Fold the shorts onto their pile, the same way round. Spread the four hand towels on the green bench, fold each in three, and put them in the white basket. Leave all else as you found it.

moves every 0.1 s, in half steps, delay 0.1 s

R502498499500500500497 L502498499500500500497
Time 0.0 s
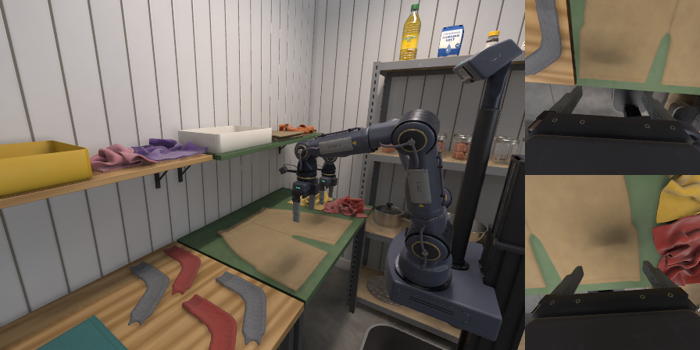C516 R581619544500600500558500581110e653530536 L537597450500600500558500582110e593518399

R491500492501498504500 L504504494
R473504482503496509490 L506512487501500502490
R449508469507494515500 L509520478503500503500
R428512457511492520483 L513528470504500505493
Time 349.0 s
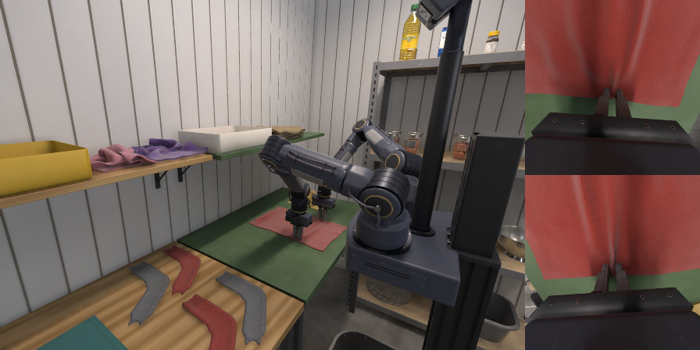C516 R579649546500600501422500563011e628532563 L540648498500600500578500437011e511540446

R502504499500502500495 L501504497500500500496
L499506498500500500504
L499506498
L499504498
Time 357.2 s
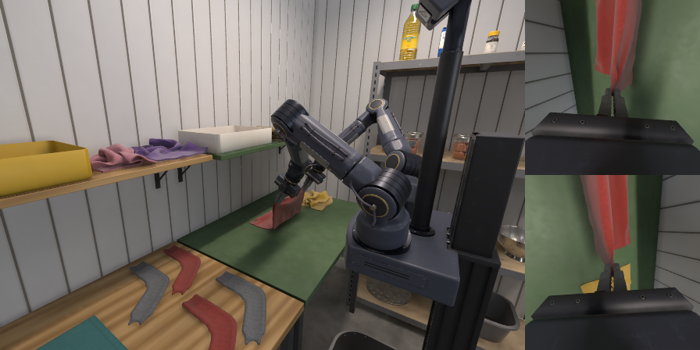C516 R556610565460586531433450554004e638508551 L517610517460586532567551446004e520513439

hold
L501498497
hold
hold
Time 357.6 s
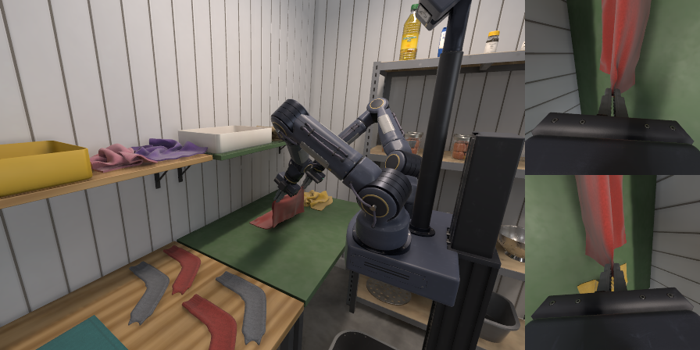C516 R555609565459585533434448553004e638507551 L516609517459585533566553447004e520512438

R501498497
R503498497 L503500497
R509502490503500503500 L509504490501500502500
R521508482504500505500 L521508480503500503500
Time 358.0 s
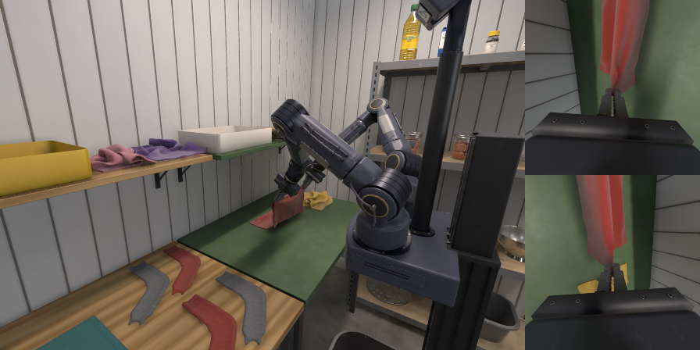C516 R555609565459585533434448553004e638507551 L516609517459585533566553447004e520512438

R535516471506500506500 L534514470504500507500
R544522462506500506500e527522516 L544522462504500507500
R549526456503500503500e527524516 L551526457501500502500
R551526457497500499500e523518511 L553526457499500496500
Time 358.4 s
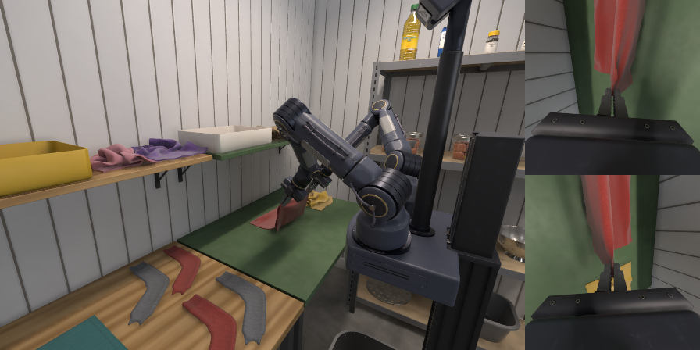C516 R563613559456582536436443551004e642509552 L524613511456582535564557448004e522511440

R550528456496500495500e516514509 L551528457496500495500
R549530458496500493500e513518513 L547532459496500495500
R546538461493500492500 L545538459494500494500
R545544464492500490500 L544544462492500490500
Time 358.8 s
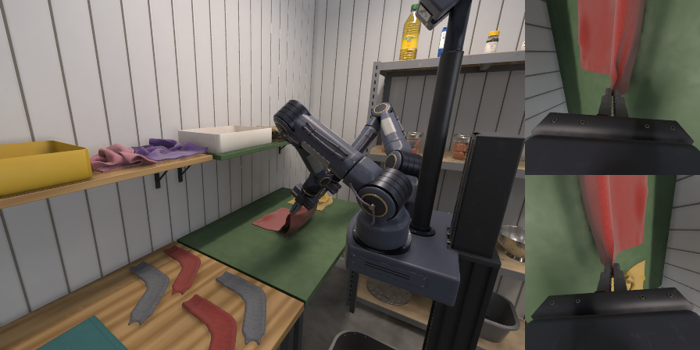C516 R574621550460585532433448554004e647514555 L536621502459585533566552446004e522514443

R541550465492500490500 L541550465492500490500
R539554466492500490500 L539554466492500490500
R536556469492500490500 L538556468493500492500
R534554470493500492500 L535556471493500492500
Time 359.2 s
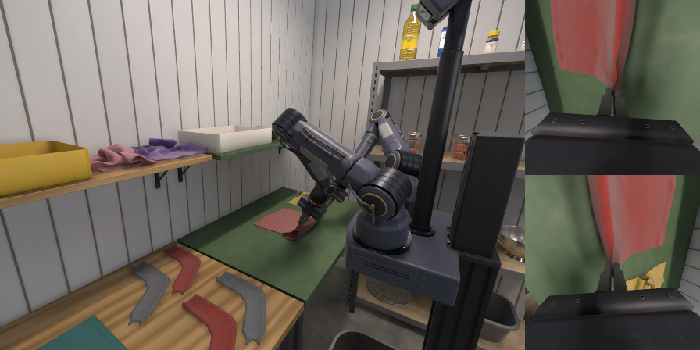C516 R581630544465589528431455556004e647521559 L543630496465589529569545444004e521519447

R534558470493500492500 L535558471492500490500e489552523
R533558472492500490500 L531556473492500490500
R525548479495500491500 L524548477493500492500
R516534486496500493500 L516536484496500495500
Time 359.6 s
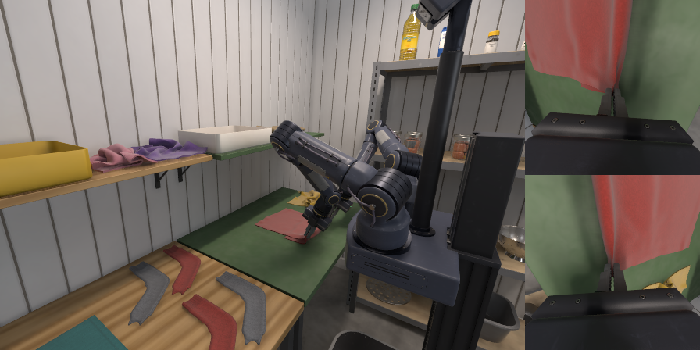C516 R588642539470593524428462558004e647533564 L549642491470593524572538442004e520529453

R508518491 L508518491
L503506495499500498500
hold
R501498497
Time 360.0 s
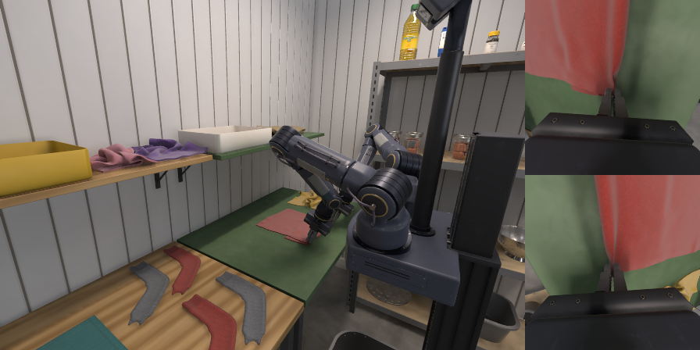C516 R589646538472593522427464559004e646538565 L551645490472593523572536441004e520533454

R501498497500500500510 L499502498500500500510
R501496497500500500505 L501500497500500500506
R501494497500500500523 L501498496499500498523
R501492497 L501494496
R501490496499500498522 L501492497497498499532
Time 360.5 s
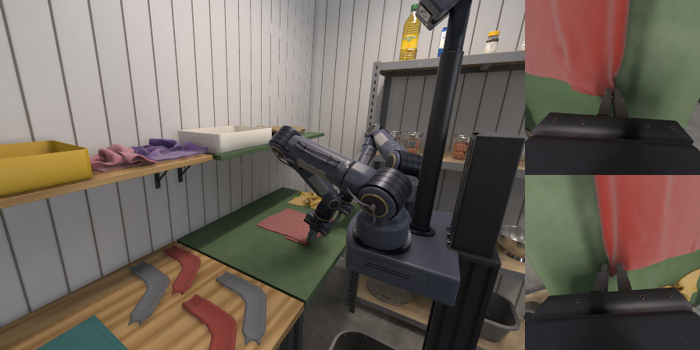C516 R590645538472593522427464559014e646537565 L551645489472593522573536441008e519533454

R501490496 L501492497497498499500
R501492497 L499492498499500498500
hold
hold
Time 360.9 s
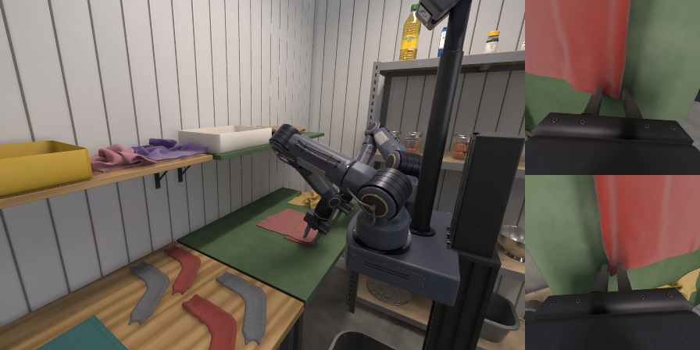C516 R590644537473594522427465559019e646535565 L551644489473594521573534441036e519531453

hold
hold
L501500497
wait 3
R499486498497500497504 L499486498497500499504
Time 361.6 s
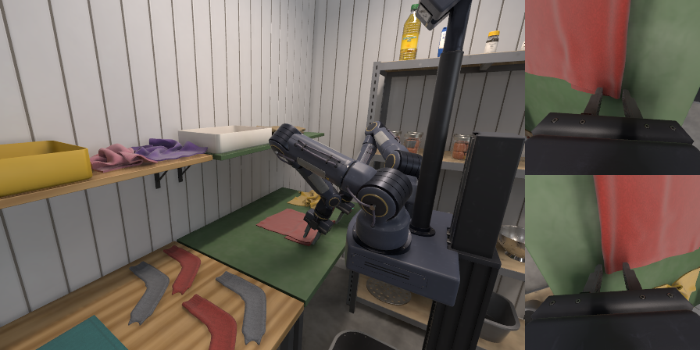C516 R590644537473594522427465559036e646535565 L551644489473594521573534441036e519531453

R499474498496502495519 L500472500496500495519
R494464502492502490500 L493462504493502492500
R487462506489502485534 L487462511489502487534
R472472518486502484500 L474472523489502485500
